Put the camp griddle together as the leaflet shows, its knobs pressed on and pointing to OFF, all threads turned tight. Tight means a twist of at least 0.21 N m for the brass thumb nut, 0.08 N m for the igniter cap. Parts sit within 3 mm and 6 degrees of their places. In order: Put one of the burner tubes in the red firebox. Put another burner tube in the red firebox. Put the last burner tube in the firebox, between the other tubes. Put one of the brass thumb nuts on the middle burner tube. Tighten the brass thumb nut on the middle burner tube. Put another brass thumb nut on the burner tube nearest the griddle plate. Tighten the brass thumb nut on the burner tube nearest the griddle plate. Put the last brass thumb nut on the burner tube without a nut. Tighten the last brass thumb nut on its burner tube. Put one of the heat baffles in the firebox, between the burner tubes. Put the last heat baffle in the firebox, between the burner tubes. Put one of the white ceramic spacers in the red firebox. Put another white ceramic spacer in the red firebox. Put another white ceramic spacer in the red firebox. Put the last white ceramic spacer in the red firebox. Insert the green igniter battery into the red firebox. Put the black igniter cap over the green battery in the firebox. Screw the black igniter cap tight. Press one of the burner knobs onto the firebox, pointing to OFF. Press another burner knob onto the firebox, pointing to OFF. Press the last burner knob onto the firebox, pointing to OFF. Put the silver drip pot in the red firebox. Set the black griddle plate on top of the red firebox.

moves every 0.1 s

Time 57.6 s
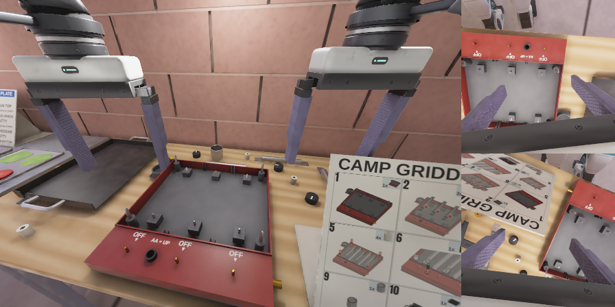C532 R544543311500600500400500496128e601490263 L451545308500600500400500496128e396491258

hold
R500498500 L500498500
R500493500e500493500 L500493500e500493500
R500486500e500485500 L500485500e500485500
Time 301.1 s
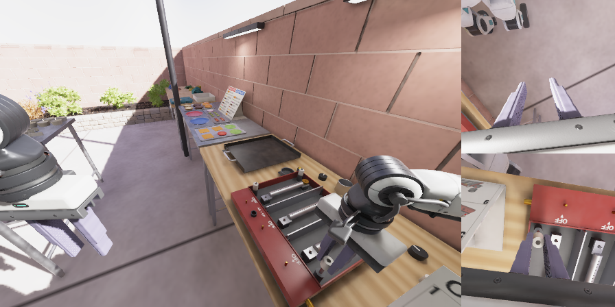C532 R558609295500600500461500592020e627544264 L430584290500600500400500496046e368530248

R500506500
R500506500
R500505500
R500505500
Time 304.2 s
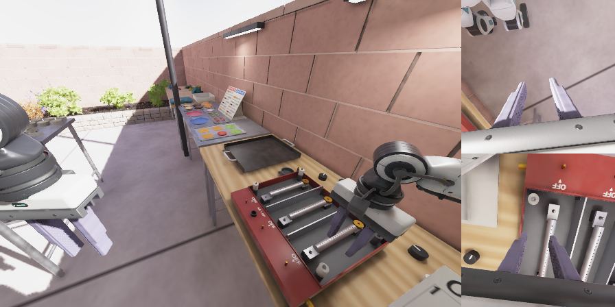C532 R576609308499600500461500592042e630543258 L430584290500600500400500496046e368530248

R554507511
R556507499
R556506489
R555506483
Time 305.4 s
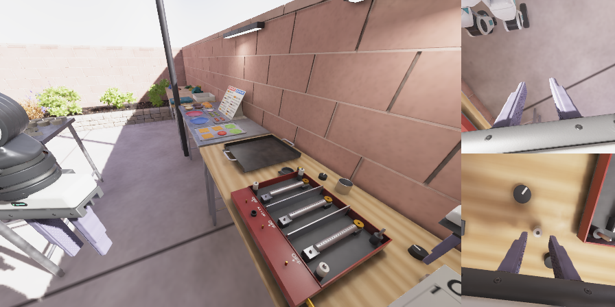C532 R634617294499600500460499592042e637542219 L430583290500600500400500496046e368529248

hold
hold
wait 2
R499500501
hold
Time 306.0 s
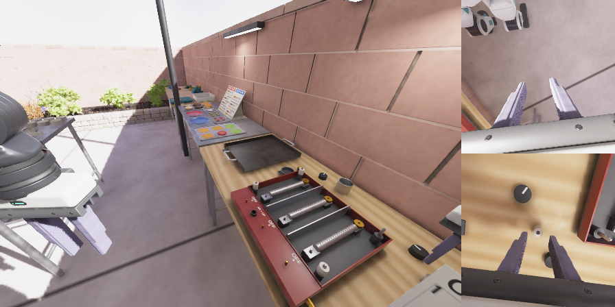C532 R634617294499600500460499592042e637543219 L430583290500600500400500496046e369529248

R499500501
hold
hold
hold
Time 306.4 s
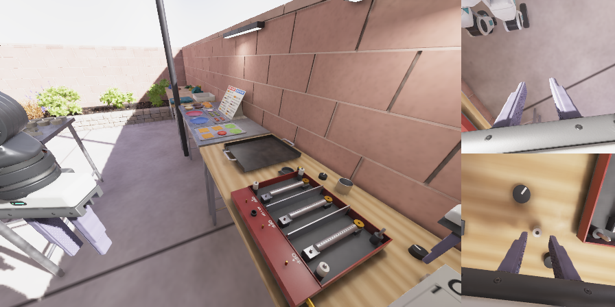C532 R633617295499600500460499592042e637543220 L430583290500600500400500496046e369529248

R500509499
R499518498
R499522499
R500523499
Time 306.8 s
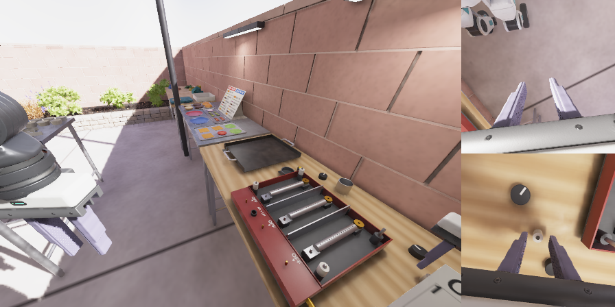C532 R633625294499600500460500592042e637543220 L430583290500600500400500496046e369529248

R500520500
R500515500
R500507500
R500502500
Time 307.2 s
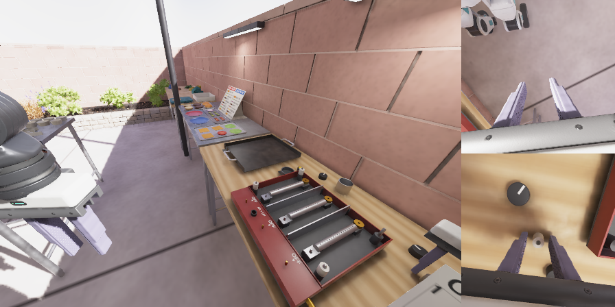C532 R633630294499600500460499592042e638543221 L430583290500600500400500496046e369529248

hold
R500500500500500500460
R500500500500500500460
R500500500500500500460
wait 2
R500500500500500500479
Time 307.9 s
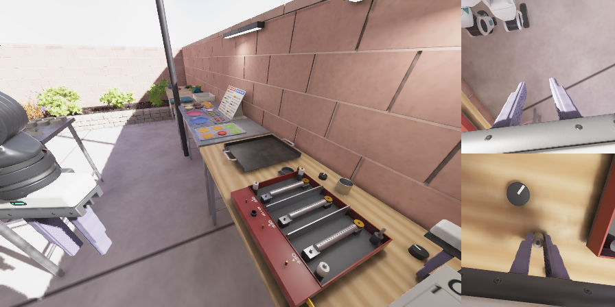C532 R633630294499600500460499592021e638543221 L430583290500600500400500496046e369529248

hold
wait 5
R497488504
R493477510
R485469521
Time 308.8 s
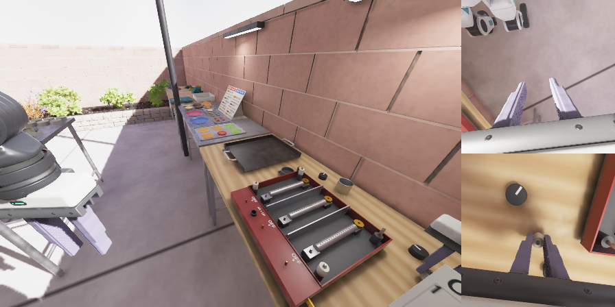C532 R632625296499600501460499592021e638543222 L430583290500600500400500496046e368529248

R478466531500501500500
R475464536
R475465536e496498538
R477468532e495494535 Le500497500
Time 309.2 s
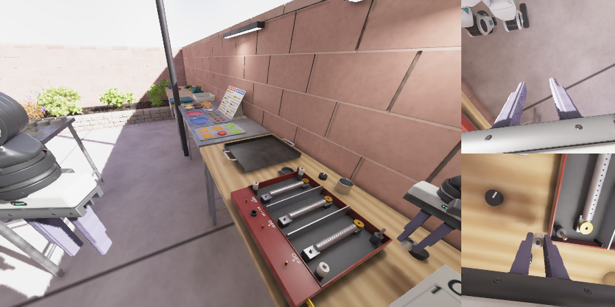C532 R621611310499600500461499592021e637544236 L430583290500600500400500496046e368530248

R481474526e493495530
R488488518e495499519
R493502510e496500510
R497506504e498500503
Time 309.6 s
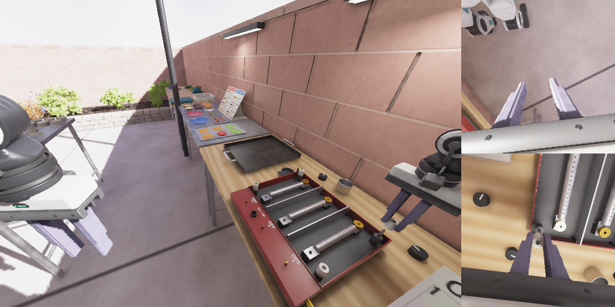C532 R615605319499600500461500592021e635543246 L430584290500600500400500496046e368530248

hold
hold
R500500500500501500500
hold
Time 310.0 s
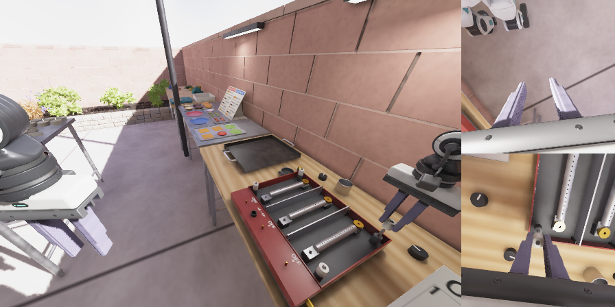C532 R615606319499600501461499592021e635543246 L430584290500600500400500496046e368530248

hold
hold
hold
R501500499
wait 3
R500501501
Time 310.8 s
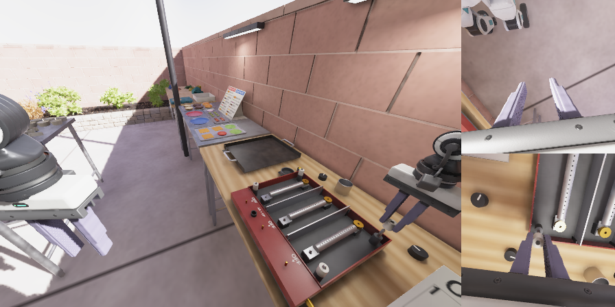C532 R615606319499600501462499592021e635543246 L430584290500600500400500496046e368530248

R500503501
R500505501
R500505501
R500505501
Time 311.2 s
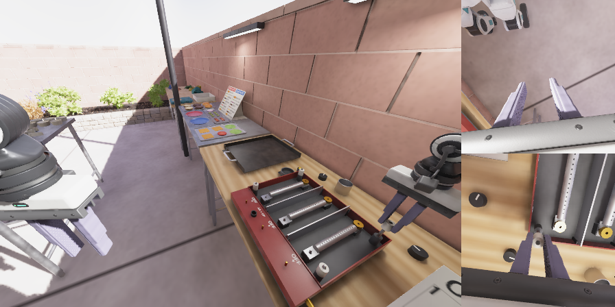C532 R615607319499600500462499592021e635543246 L430584290500600500400500496046e368530248

R500506500
R500506500
R500506500
R500505500
